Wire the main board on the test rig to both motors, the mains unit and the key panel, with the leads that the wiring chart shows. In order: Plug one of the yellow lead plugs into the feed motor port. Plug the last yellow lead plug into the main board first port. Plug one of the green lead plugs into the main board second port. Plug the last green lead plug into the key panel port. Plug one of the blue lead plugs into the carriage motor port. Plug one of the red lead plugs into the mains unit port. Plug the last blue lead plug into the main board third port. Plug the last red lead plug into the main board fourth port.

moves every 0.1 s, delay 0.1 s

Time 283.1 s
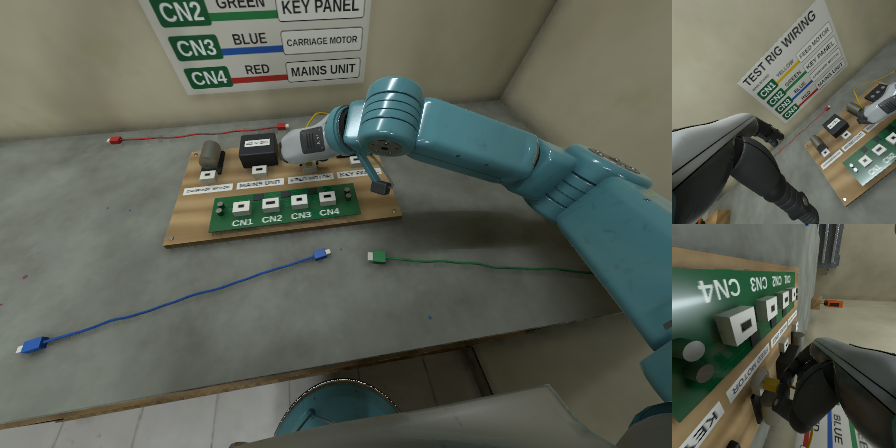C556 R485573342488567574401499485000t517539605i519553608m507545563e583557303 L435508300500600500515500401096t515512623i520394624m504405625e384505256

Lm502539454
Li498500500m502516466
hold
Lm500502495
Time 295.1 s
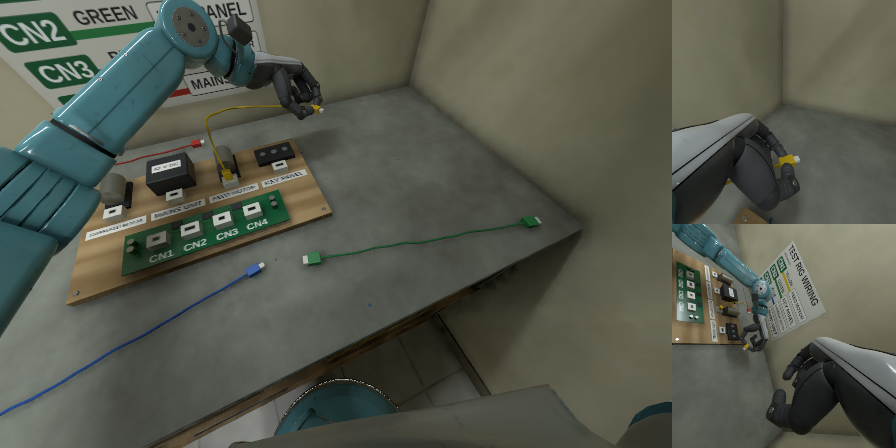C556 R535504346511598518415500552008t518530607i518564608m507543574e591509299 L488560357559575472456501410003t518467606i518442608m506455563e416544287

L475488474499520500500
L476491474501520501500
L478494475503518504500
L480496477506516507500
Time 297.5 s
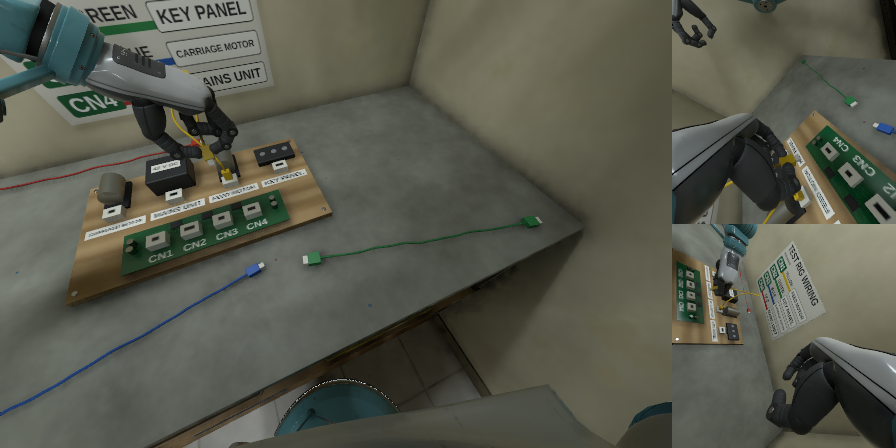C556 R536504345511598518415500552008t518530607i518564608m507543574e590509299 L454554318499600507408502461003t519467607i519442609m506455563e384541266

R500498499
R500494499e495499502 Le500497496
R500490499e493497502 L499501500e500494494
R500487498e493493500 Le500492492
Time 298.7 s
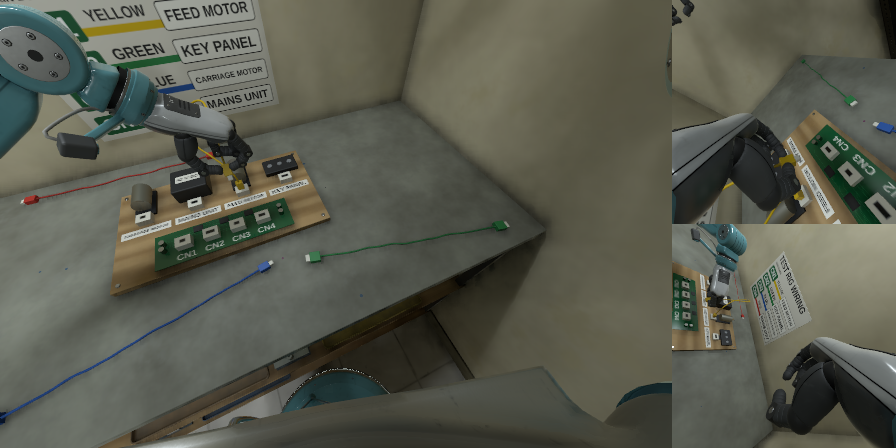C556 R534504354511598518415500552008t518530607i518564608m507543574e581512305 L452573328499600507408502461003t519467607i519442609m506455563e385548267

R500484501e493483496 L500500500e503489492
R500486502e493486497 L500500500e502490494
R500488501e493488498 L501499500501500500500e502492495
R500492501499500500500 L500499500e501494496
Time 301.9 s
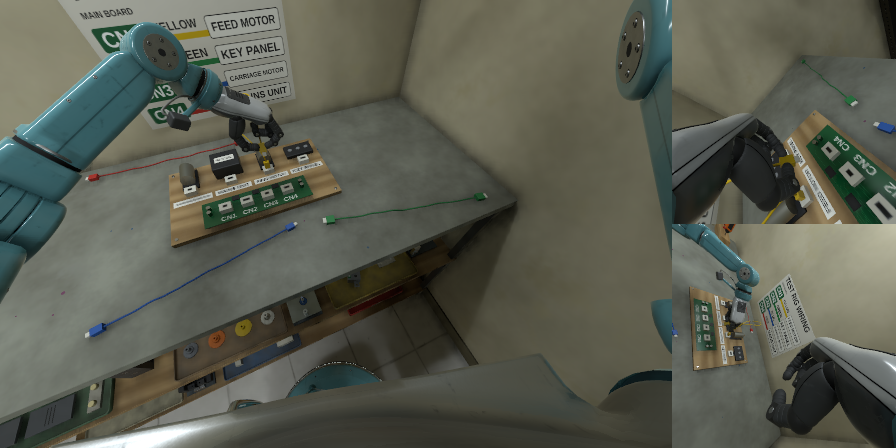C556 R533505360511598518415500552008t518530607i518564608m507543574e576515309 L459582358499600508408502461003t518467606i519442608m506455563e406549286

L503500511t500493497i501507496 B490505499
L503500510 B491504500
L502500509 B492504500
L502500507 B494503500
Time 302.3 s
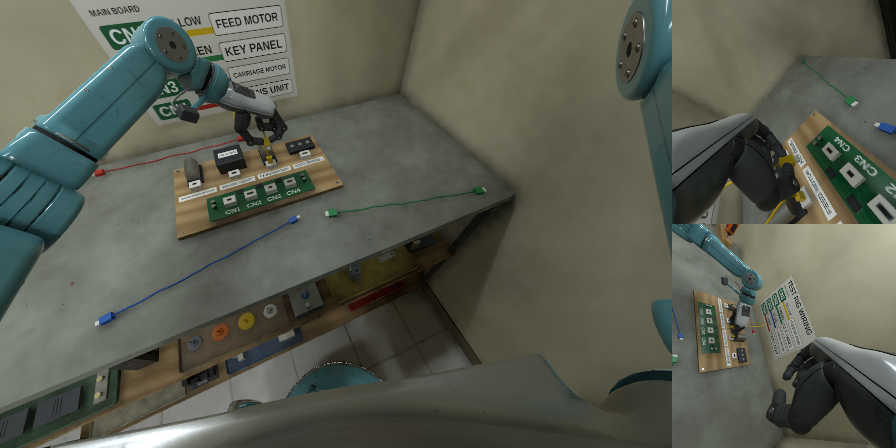C556 R533506360511598518415500552008t518530607i518564608m507543574e576515308 L461582363499600508408502461003t518467606i518442608m506455563e412548288

L502500505 B496503500
L502500504 B497502500
hold
hold
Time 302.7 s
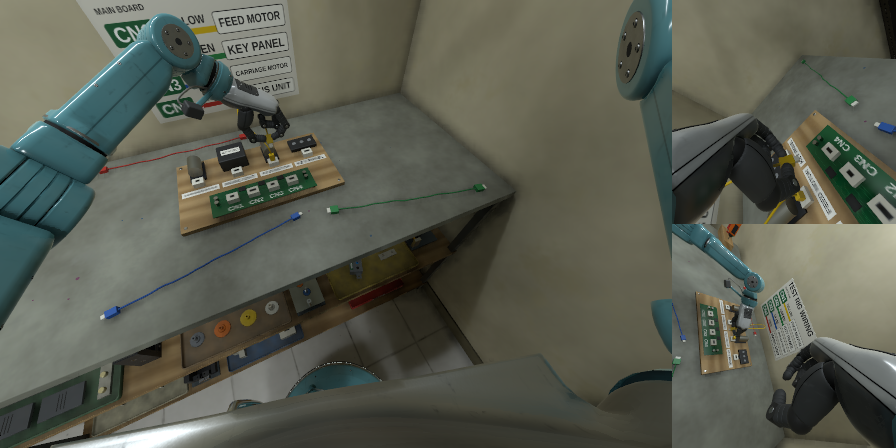C556 R533506360511598518415500552008t518530607i518564608m507543574e576515308 L462582365499600508408502461003t518467606i518442608m506455563e414547290

hold
L500500501500499500500
hold
L500500500
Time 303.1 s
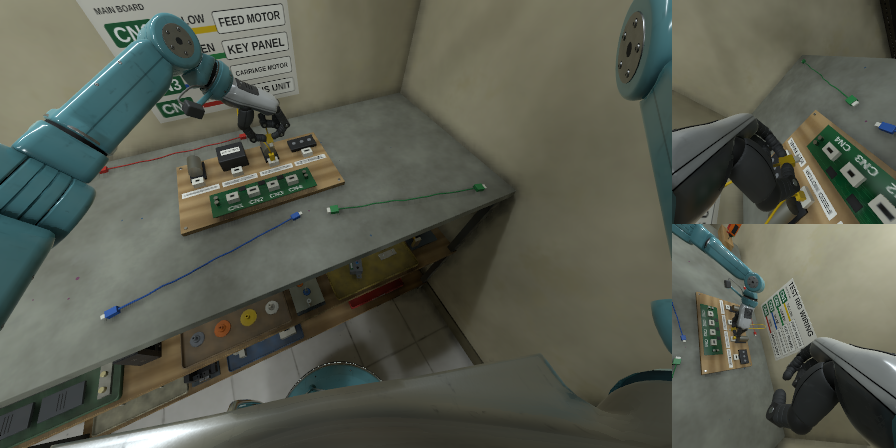C556 R533506360511598518415500552008t518530607i518564608m507543574e576515309 L462582365499600508408502460003t518467606i518442608m506455563e414547290

hold
hold
L494500493505500502500
L488500485511500505500
L483500479515500506500
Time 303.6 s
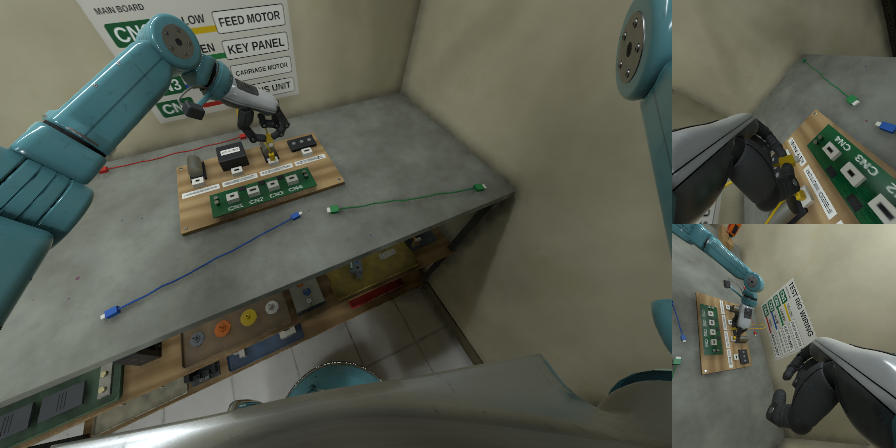C556 R533506360511598517415500552008t518530607i518564608m507543574e576515308 L460582363497599513408502460003t518467606i518442608m506455563e407549286

L482500477517500507500t501492496i502509495
L481501476517499507500t501490495i502510494
L481501476517500507500t501489494i502512493
L481502477517500507500t501487493i502513492
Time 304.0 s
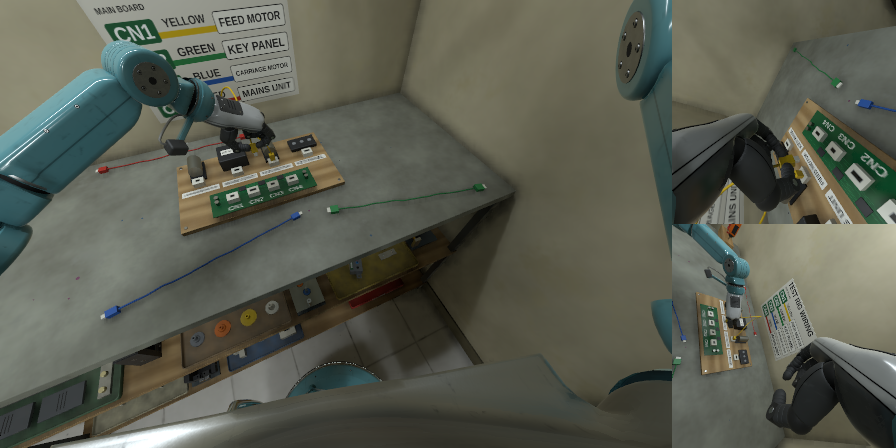C556 R533506360511598518415500552008t518530607i518564608m507543574e576515309 L452582355487592536408503460003t518467606i518442608m506455563e391553274

L482503477517500507500t501486492i503514491
L482504477517500507500t501485492i501515491
L482506477517500507500t502485492
L482511480516499507500
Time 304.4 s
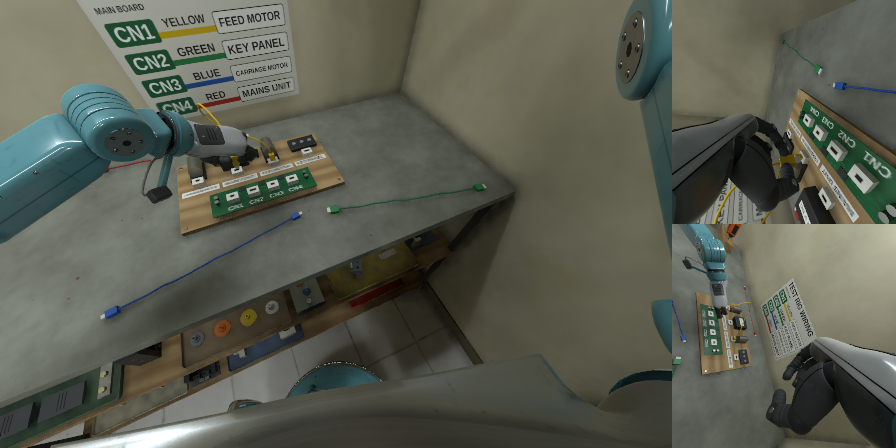C556 R533506360511598517415500552008t518530607i518564608m507543574e576515309 L444582347479580556408503460002t517466606i521442608m506455563e382556263

L483517484515499506500
L488526494509500504500
L493532503t503489494i501511492
L496529506501500501500t503494497i500507495
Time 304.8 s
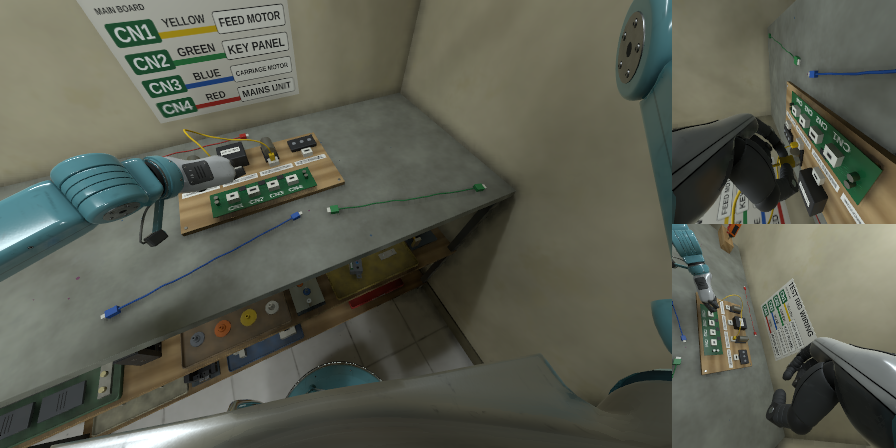C556 R533505360511598518415500552008t518530607i518564608m507543574e576515309 L437590342472565570408503461002t517466606i520442609m506455563e377562250

L499522503
L500511500
Li501507496
L500500500
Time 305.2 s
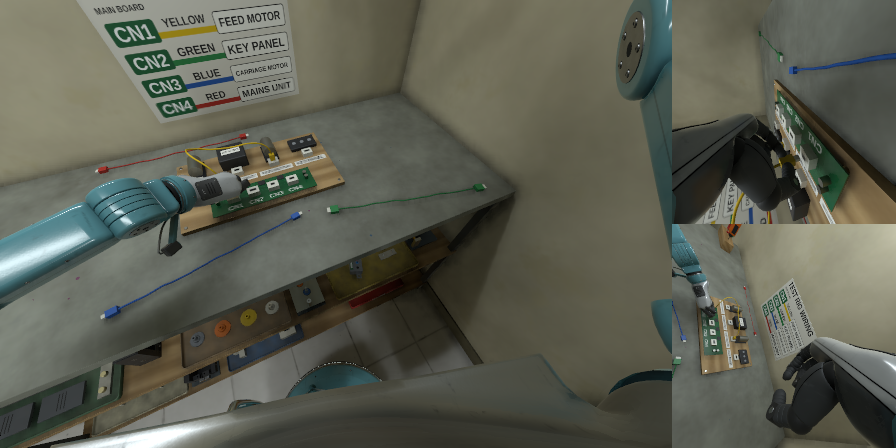C556 R533506360511598518415500552008t518530607i518564608m507543574e576515309 L437598343472565571408503461003t519467607i518442608m506455563e377565250

hold
hold
hold
hold
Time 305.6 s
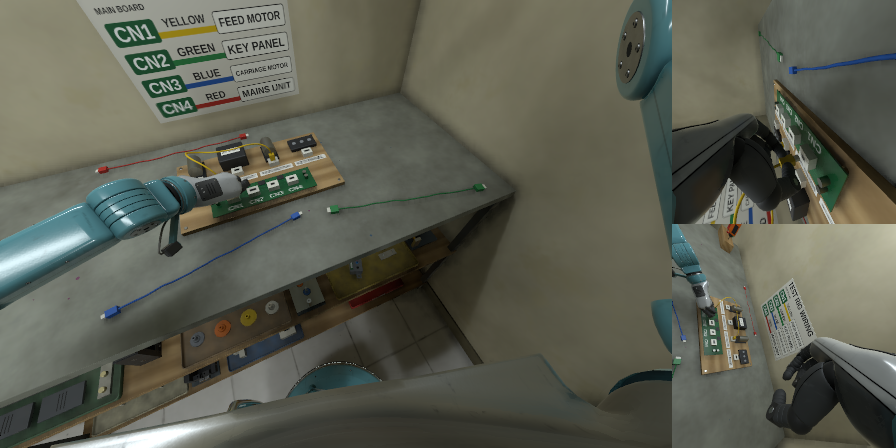C556 R533506360511598518415500552008t518530607i518564608m507543574e576515309 L437598343472565571408503461003t519467606i518442608m506455563e377565250

L500501500502501502500
L500503499504502503500
L500504498504503504500
L499503499504502504500
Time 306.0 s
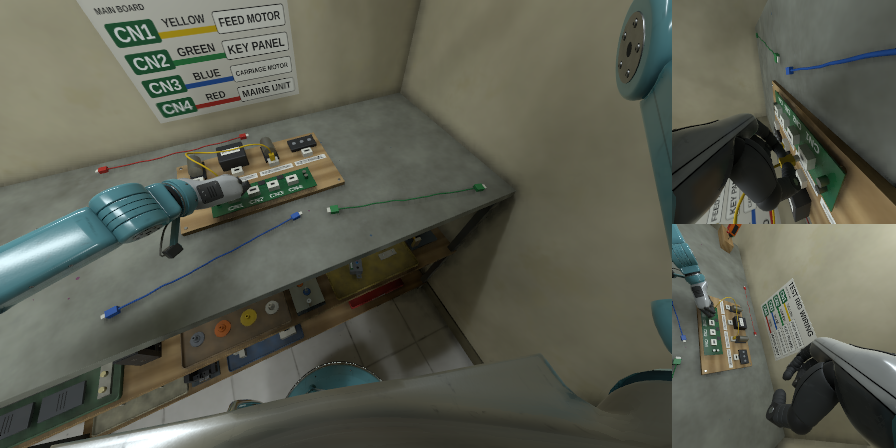C556 R533506360511598518415500552008t518530607i518564608m507543574e576515309 L437599343471561574407501463003t519467606i518442608m506455563e377565249

L500503500503501503500
L500503500
L500502501
L500501502
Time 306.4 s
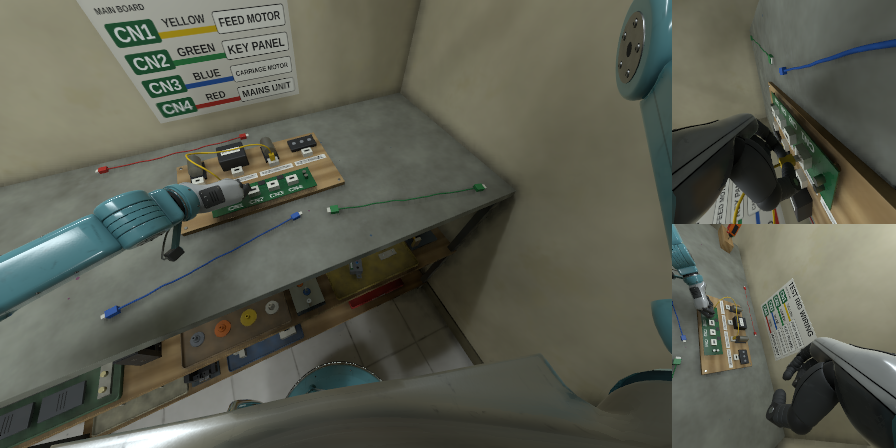C556 R533506360511598518415500552008t518530607i518564608m507543574e576515309 L437600343470558576407500464003t519467606i518442608m506455563e377566248

L501501502
L500501502
L500502500501502499500
L500503499501502497500
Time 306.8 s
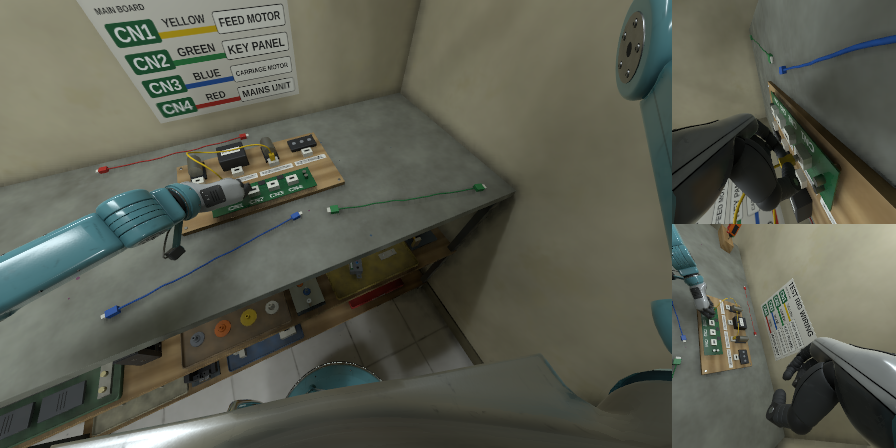C556 R533506360511598518415500552008t518530607i518564608m507543574e576515309 L437600343471558576406500465003t519467606i518442608m506455563e378566248

L500505499501497497500t500492496
L501505499500491497500t501491495i502509495e506511500
L501506499500494498500t501489495i502511495
L500506499501500498500t502488494i503512493
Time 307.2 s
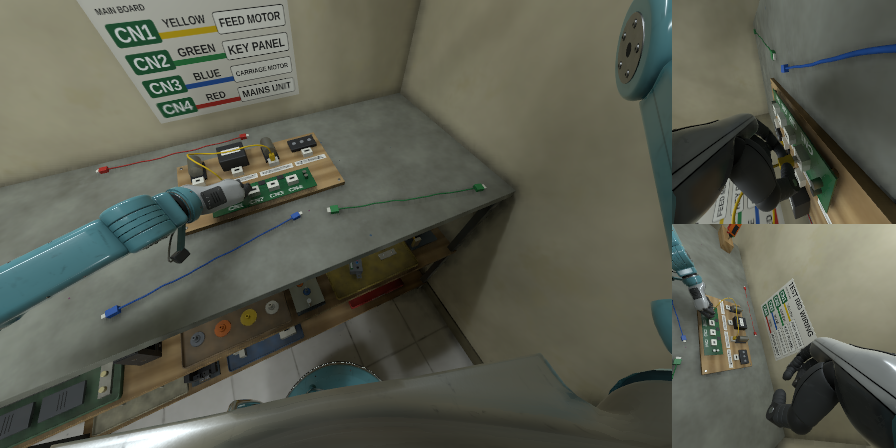C556 R533506360511598518415500552008t518530607i518564608m507543574e576515309 L437601343469558575409504459003t517466606i518442608m506455563e378569248

Lt502487493i502514492
Lt503486493i501515491
Li496515490
Li498515490
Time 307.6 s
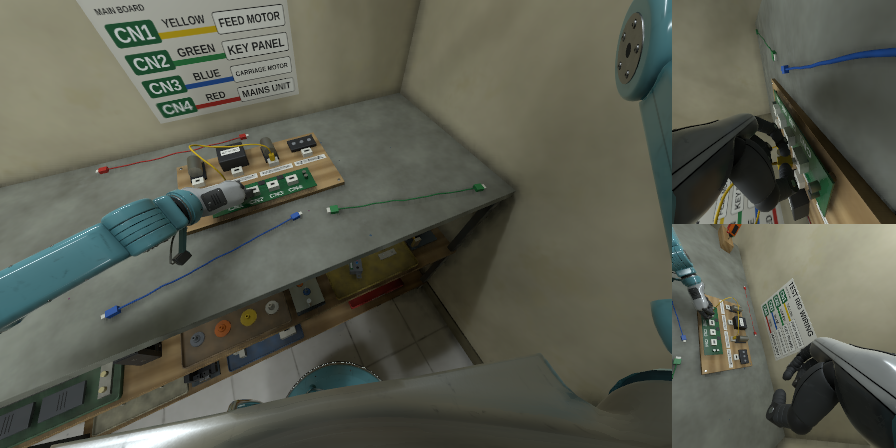C556 R533506360511598518415500552008t518530607i518564608m507543574e576515309 L437601343471558576408506460002t516466606i521442609m506455563e378569247

Lt505486492
hold
hold
hold
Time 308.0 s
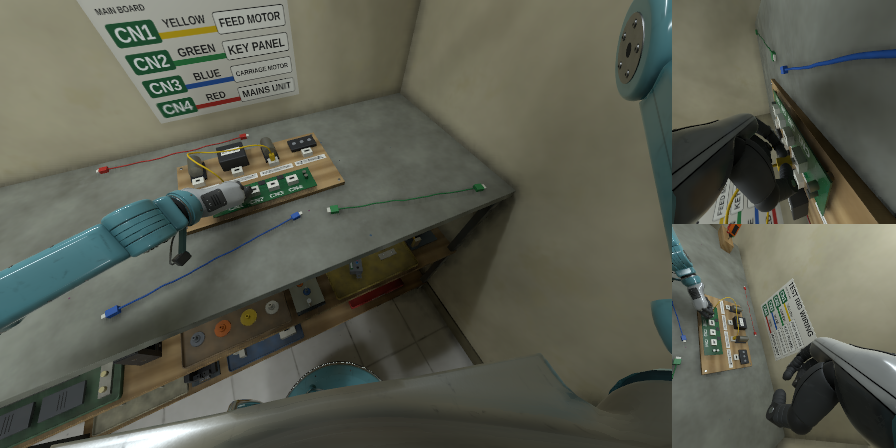C556 R533506360511598518415500552008t518530607i518564608m507543574e576515309 L437601343471558576408506460002t516466606i520442609m506455563e378569247

hold
hold
L499504502497498498500
L499505502495497497500
L499507502496501498500
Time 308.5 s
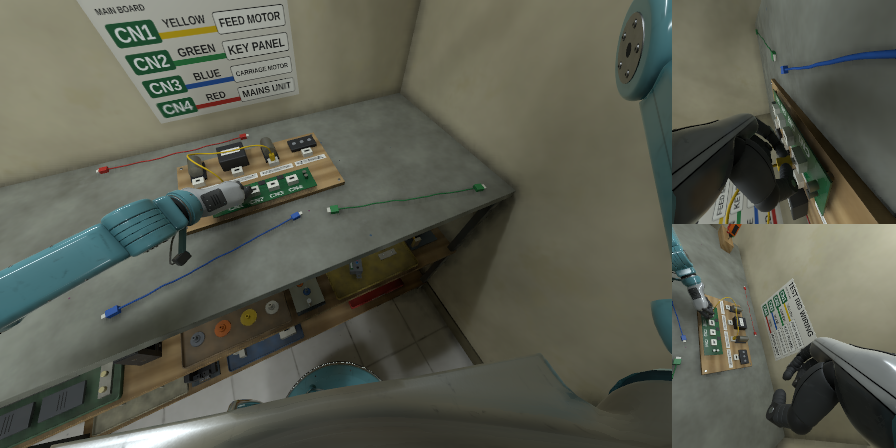C556 R533506360511598518415500552008t518530607i518564608m507543574e576515309 L437602343471560574409506459002t517466606i519442609m506455563e378569248

L499509501498505499500
L499509500499503499500
L499508501499499500500
L499507501499498500500
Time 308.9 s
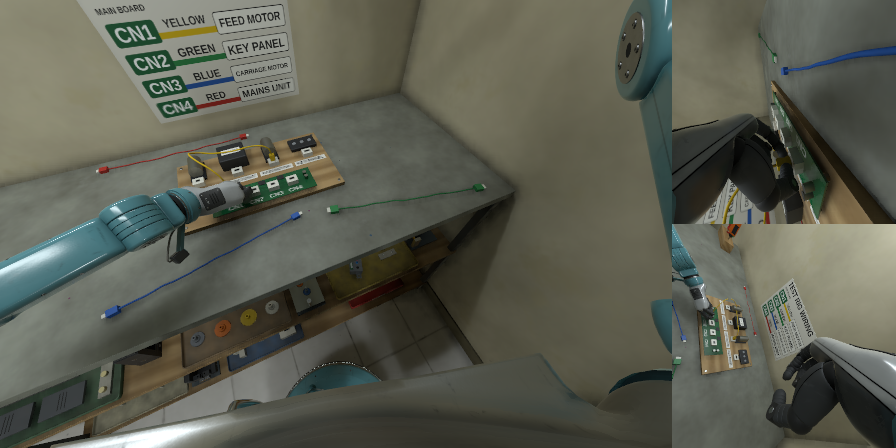C556 R533506360511598518415500552008t518530607i518564608m507543574e576515309 L437603343474562574408507462002t517466606i519442609m506455563e378568247

hold
hold
Rt499494501i499506500 L499504501499501502500t503492497i501508496
Rt499493500i499507500 L499501501498502503500t500500501i500501500
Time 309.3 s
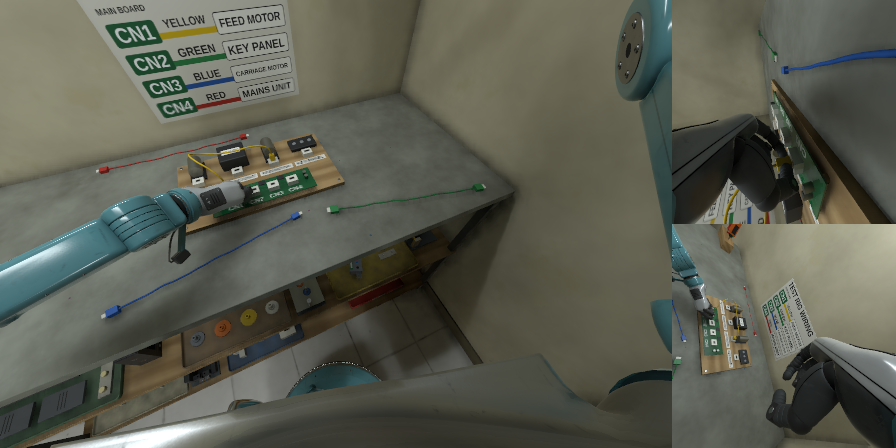C556 R533506360511598518415500552009t518530607i518564608m507543574e576515309 L437603343473562574408507461003t517466606i519442609m506455563e378568248

Rt499494500 L499500501498502503500t500501500i500499500
R498502501499501500500 Lt500502500i500498500
R492515505496504503500e502505502 Lt500503501i500498500
R485531510492508505500e503516503 L500499500t500504501i500497500
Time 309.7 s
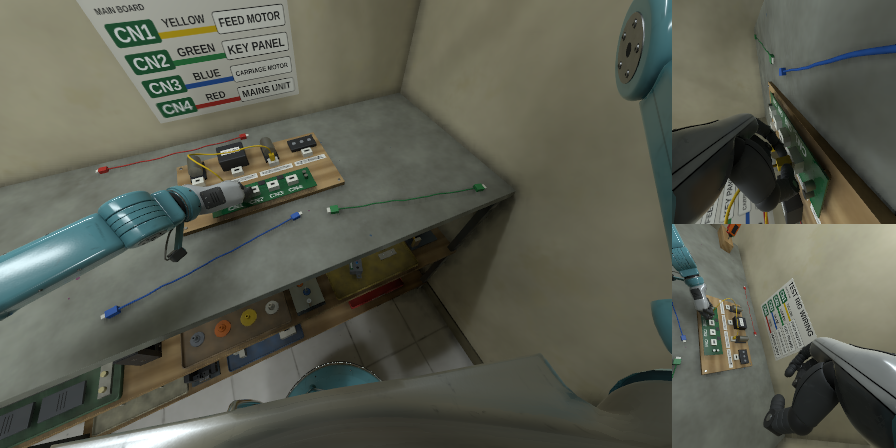C556 R533506360510598516415500553019t517523607i517571608m507543574e576516309 L437603343473563573407503463005t517468606i519440609m506455563e378566248

R481542512490512507500 L503493495t500504499i499493499m500501504
R478547510489513509500 L505486487t500502499i498494499m500501506
R479550506489513510500 L508481479i498497499m500500506
R481551502490513511500 L510479473i499500500m500500506
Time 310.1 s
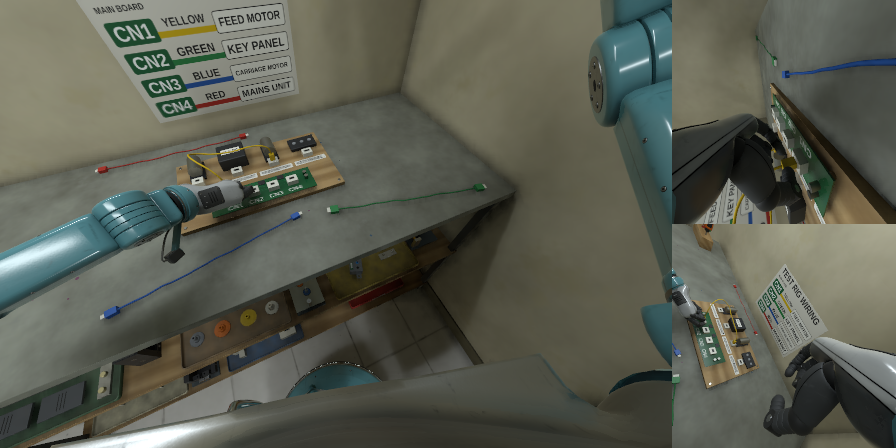C556 R524524363501600501425500566019t517523607i517571608m507543574e576528311 L438599339473562573407503463012t517472606i518434608m506456567e376564247

R484552499490513511500 L511478470m500500505
R485553497490513511500 L510477469m500500504
R486553495491513512500 L501475472498501500500
R487553492492513512500 L487472476497502499500
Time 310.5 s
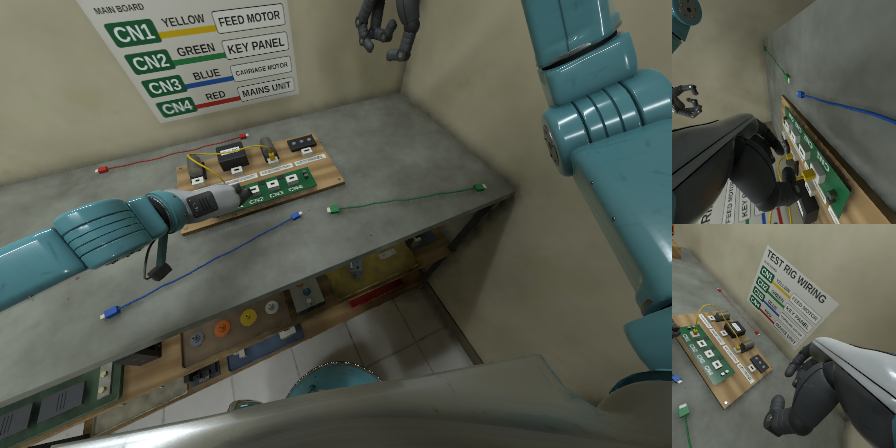C556 R517546362484598488439500579019t517523607i517571608m507543574e580547310 L442589327473563573407503463012t517472606i517434608m506456573e373560242

R488552488492513513500 L470471483494503499500
R490552485492514513500 L457473488493504499500
R493552481493513513500 L451475491494503499500
R496551477494513513500 L450476492496502500500
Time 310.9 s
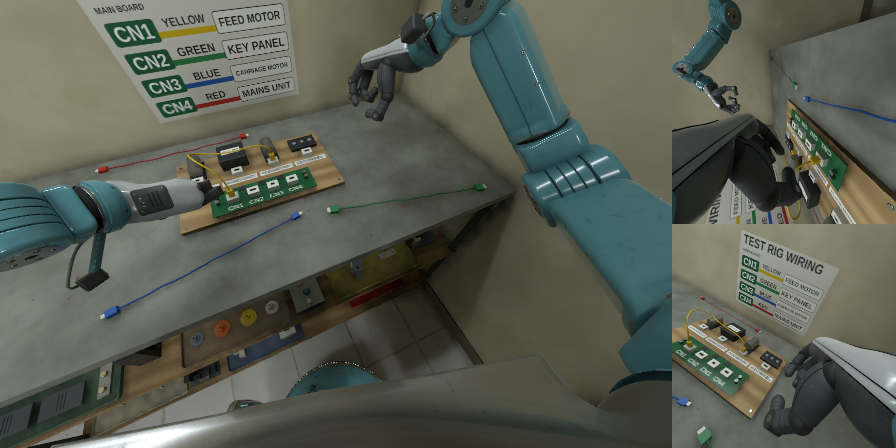C556 R511568357463591482456500590019t517523607i517571608m507543574e586567302 L429578320477569569406501467012t517472606i517434608m506456574e366543227

R499548472495513514500 L455477493498501500500
R501546468495513514500 L462480493499500500500
R501545467496512513500 L478489496
R499543471497510511500 L492496499
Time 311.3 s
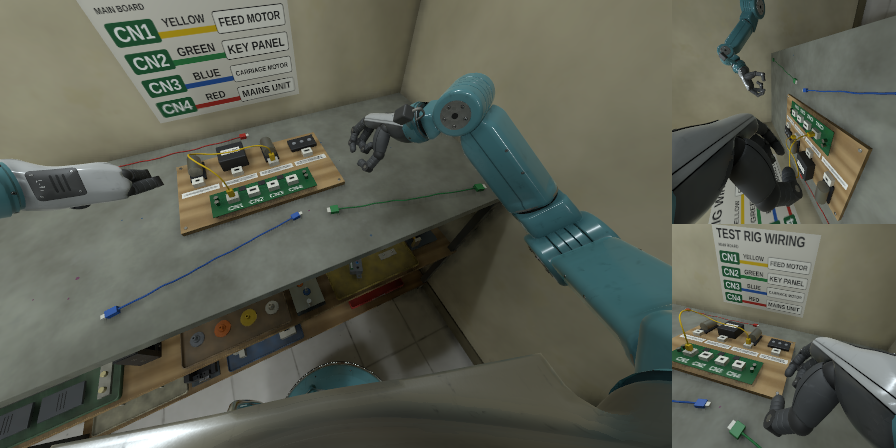C556 R510585347445582484472500596019t517523607i517571608m507543574e593580289 L413570317478570567405500468012t517472606i517434608m506456574e365536217

R493539481498506507500
R489533491
R491520497
L500500500
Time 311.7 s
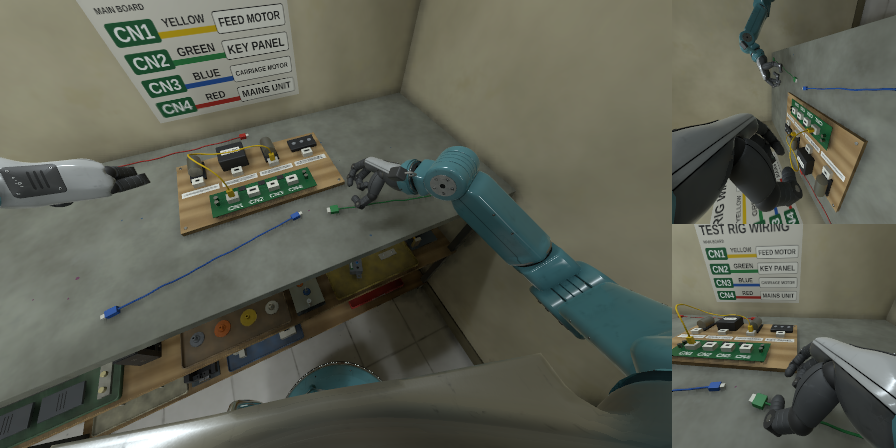C556 R507601338435575488482500598019t517523607i517571608m507543574e595591275 L411569317478570567405500468012t517472606i517434608m506456574e365535215

hold
R500501500
hold
hold
R488507498
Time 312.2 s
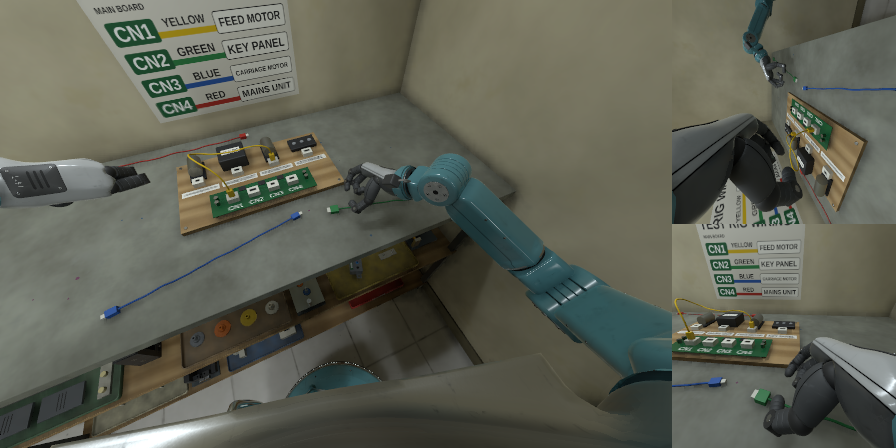C556 R506603338435575488481500598019t517523607i517571608m507543574e594592275 L411569316478571567405500468012t517472606i517434608m506456574e365535215

R477514495
R478518495
R486518497
R494516499
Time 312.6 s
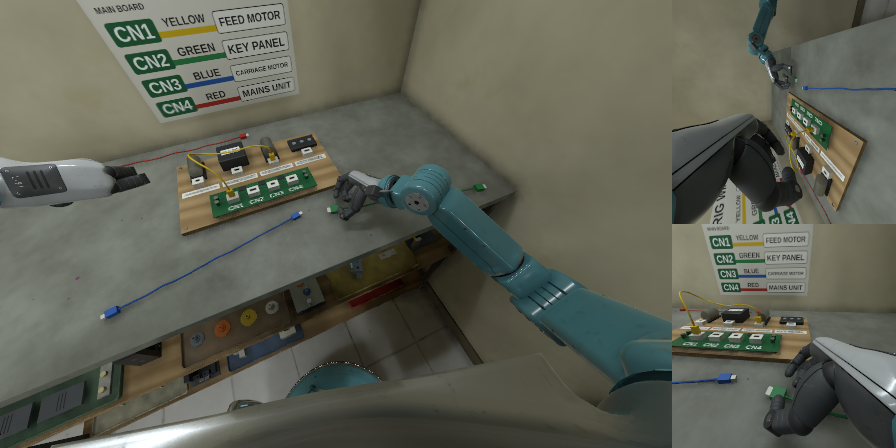C556 R499609336435575488481500598019t517523607i517571608m507543574e588596274 L411569316478571567405500468012t517472606i517434608m506456574e365535215

R498513499
R500508500
hold
hold
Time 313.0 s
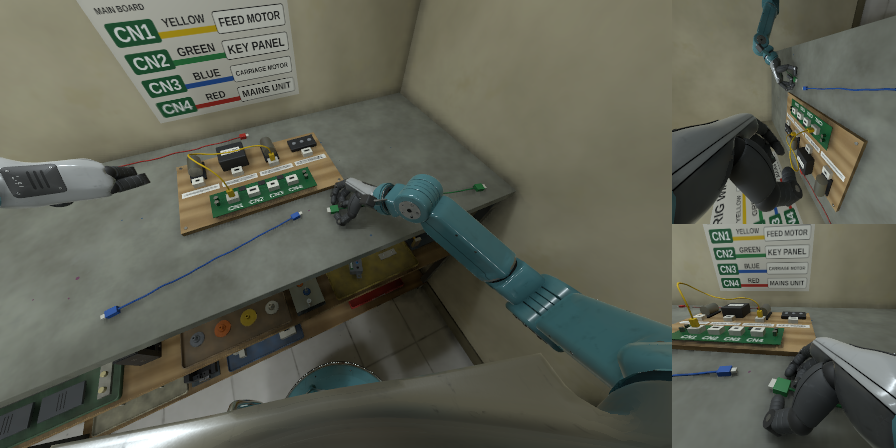C556 R498612336435575488481500598019t517523607i517571608m507543574e588597273 L411569317478571567405500468012t517472606i517434608m506456574e365535215

Rt499500500
hold
Rt500505500i500495500
hold
Ri501495500
Ri501495500
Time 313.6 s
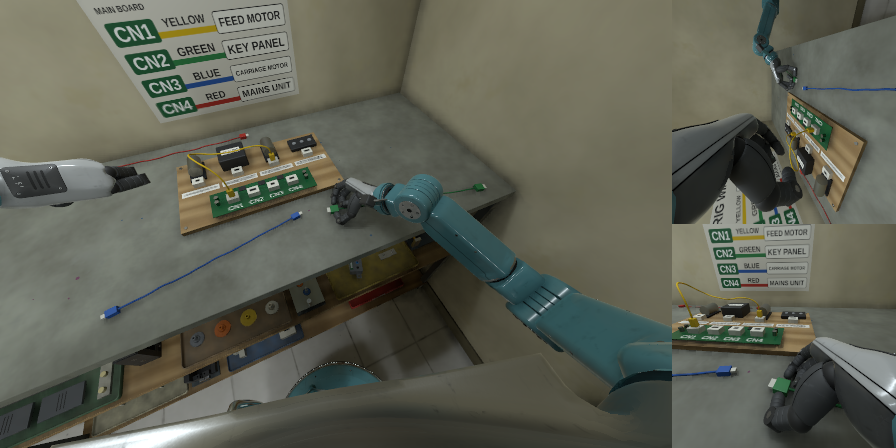C556 R498613336435575488481500598013t518527607i517566607m507543574e588597272 L411569317478571567405500468012t517472606i517434608m506456574e365535215

Rt500502500i501495500
Ri500495500
Rt499503500i500495500
Rt499500500i500499500
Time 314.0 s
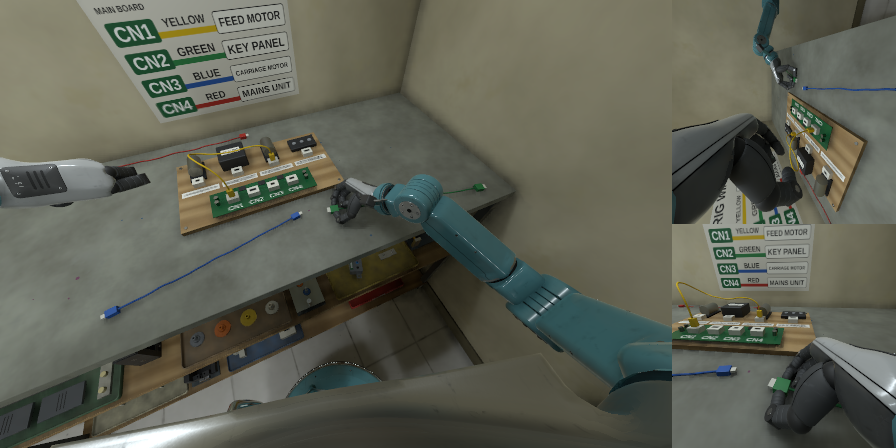C556 R498613336435575488481500598009t518529607i518561608m507543574e588597272 L411569317478571567405500468012t517472606i517434608m506456574e365535215

Rt500506497i501494497m500500499
Rt500512495i502489494m500500497
R500498500t501516493i503486492
R500495500i503485492m500500497
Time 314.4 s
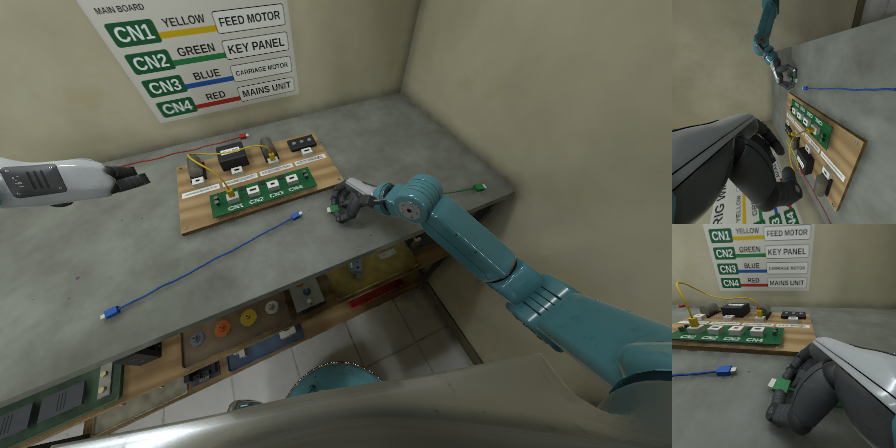C556 R498613336435575488481500598007t518530607i518561608m507543572e588597272 L411569317478571567405500468012t517472606i517434608m506456574e365535215

R502486501t501514494i502486493m500500497
R506477501t500509496i499490495m500500497
R507477501t500506497i499492496m500500497
R504487501m500500497
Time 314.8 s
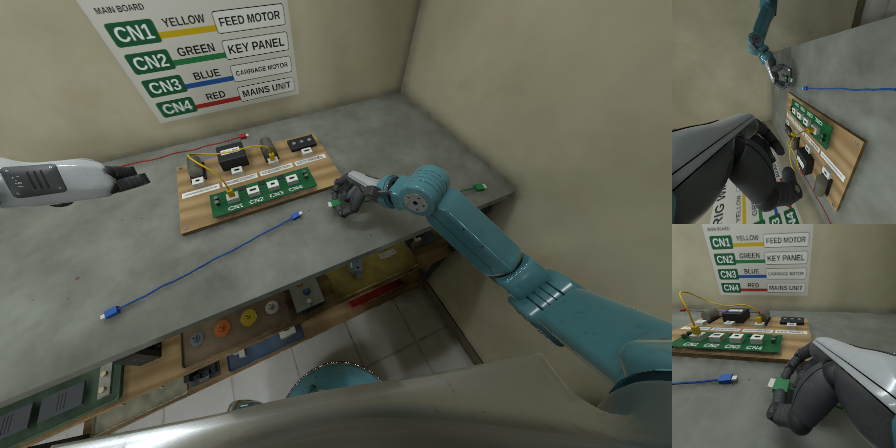C556 R500605337436575488481500598006t518531607i519561609m507543568e589595275 L411569317478571567405500468012t517472606i517434608m506456574e365535215

Rm500500497
R500500500500499500500m500500497
hold
hold
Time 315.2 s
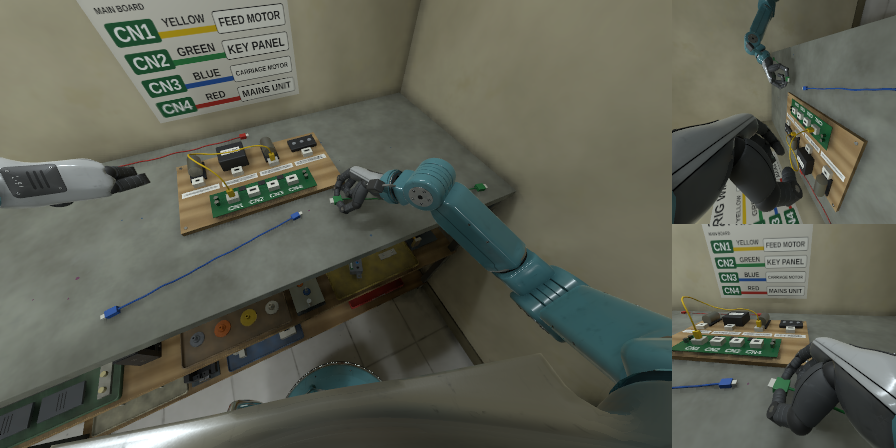C556 R500604337436575487481500598006t518531607i519561609m507543564e589594275 L411569316478571567405500468012t517472606i517434608m506456574e365535215

R498494501500495497500m500501499
R495488501501489493500
R494484502503485491500t500507496i501491495m500501499
R493484502504484491500t500506497i501492496m500501499
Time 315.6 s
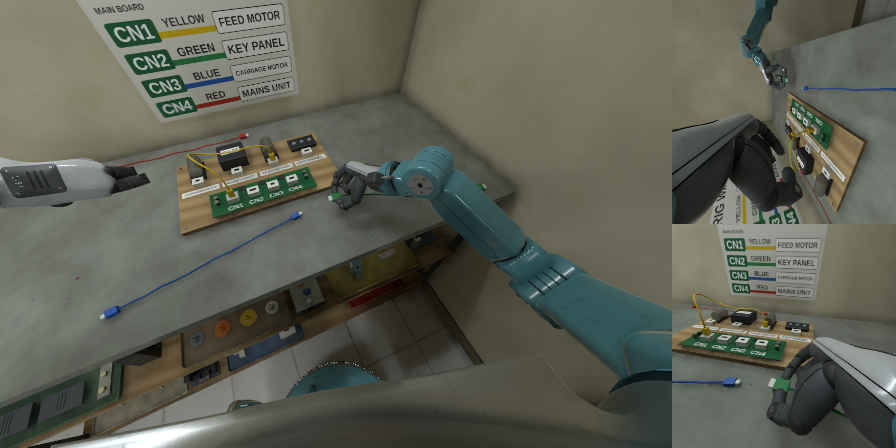C556 R499600337444581481468500595007t518531607i518561608m507544563e588590282 L411569316478571567405500468012t517472606i517434608m506456574e365535215

R493482502504483491500
R493482501504483491500
R493482501505483491500
R493483501506483491500
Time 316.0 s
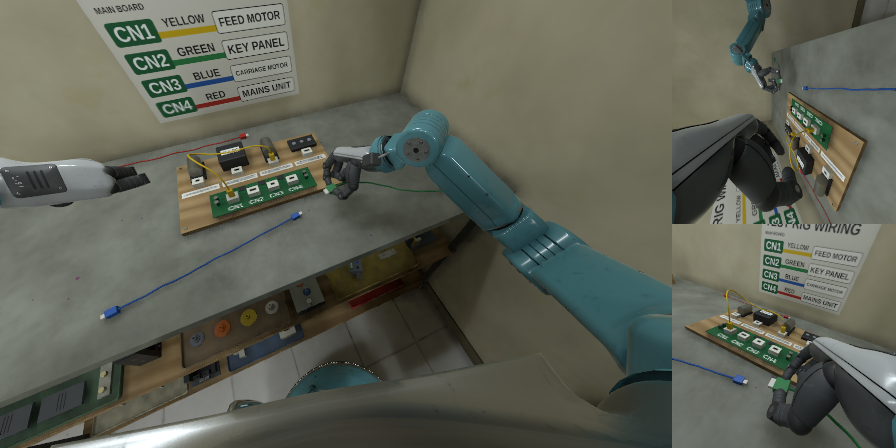C556 R497593337460588475446500584007t518531607i518561609m507545563e584582292 L411569316478571567405500468012t517472606i517434608m506456574e365535215

R493483501506483492500
R493482500507483492500
R493483500507483493500
R492483500508484493500
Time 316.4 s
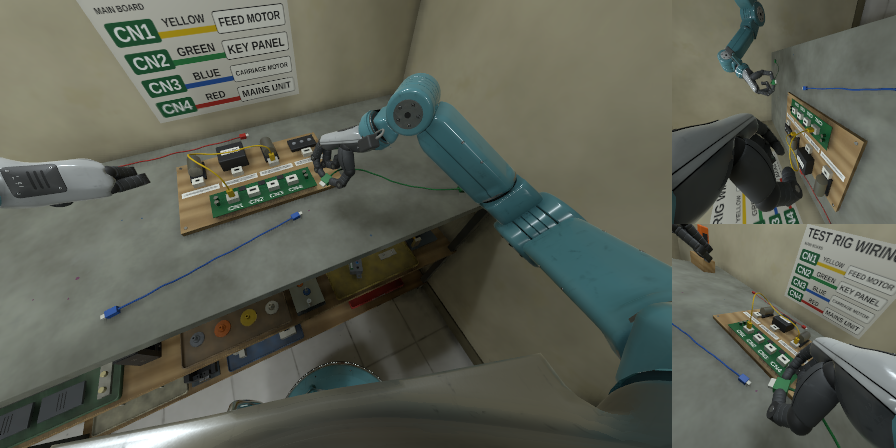C556 R494586337477594476427499568007t518531607i518561609m507545563e579574300 L411569316478571567405500468012t517472606i517434608m506456574e365535215

R492484501508484494500
R491483500508483494500t499506496
R490484500509483495500
R489485500510483495500
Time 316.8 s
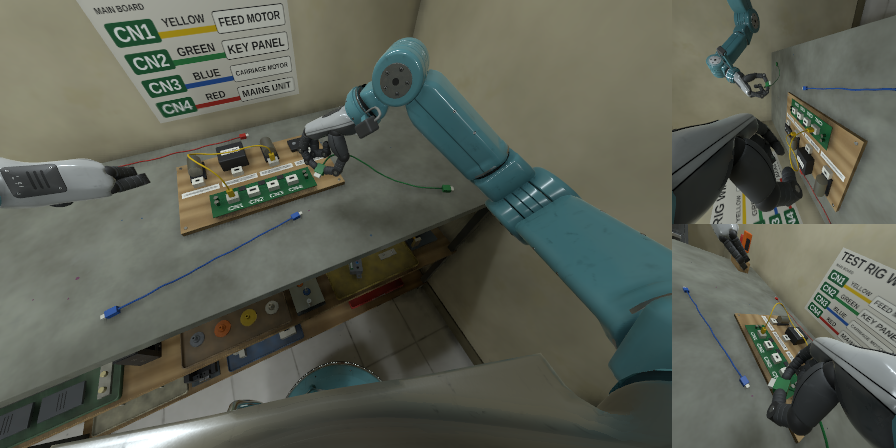C556 R491580338491598484412499548007t517531607i518561609m507545563e573566305 L411569316478571567405500468012t517472606i517434608m506456574e365535215

R489487500510484496500
R488488500510484496500
R487489500510484497500
R485489500510483498500
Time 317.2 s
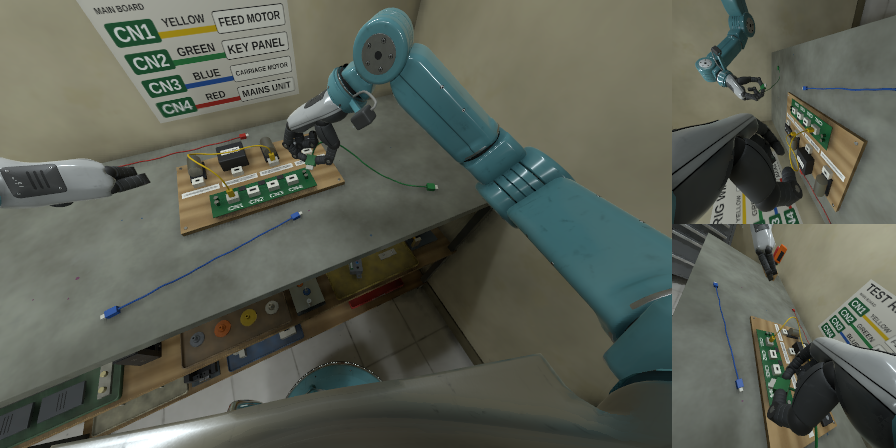C556 R486574338498600498403499526007t517531607i518561609m507545563e567561309 L411569316478571567405500468012t517472606i517434608m506456574e365535215

R484492500510483499500
R484494501510483499500
R484496501511484500500t499506497i502491495
R484498501511484500500
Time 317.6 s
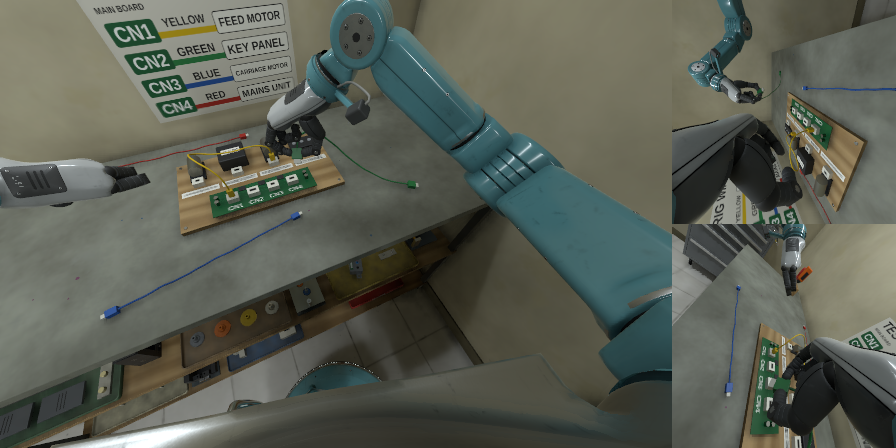C556 R480572339499599513400498501007t517531607i518561609m507545562e562557310 L411569316478571567405500468012t517472606i517434608m506456574e365535215

R484499500511483501500
R484500501510483502500
R484502501510484502500t499507496i501489494
R484503501510484503500t500505497i501491495
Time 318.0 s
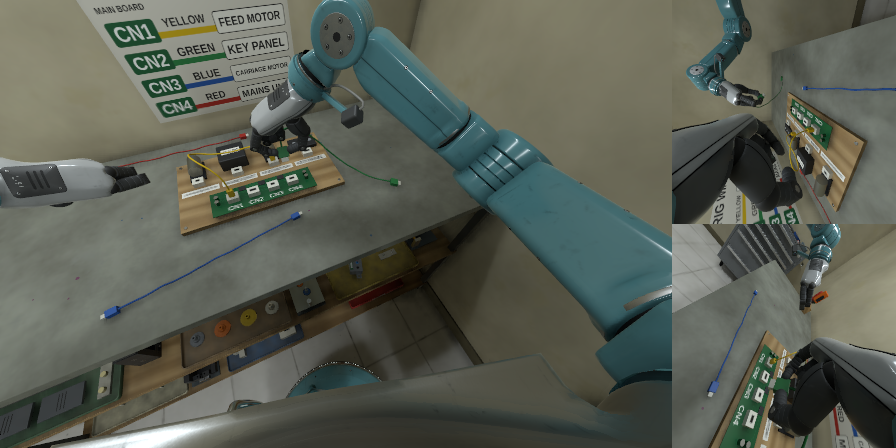C556 R473572340492596526403498477007t516531607i519561609m507545562e557557310 L411569316478571567405500468012t517472606i517434608m506456574e365535215

R482504501512485504500
R480506502513488505500t500506496i502490494
R477510502515493506500t499505497i501491495
R474514503517497508500
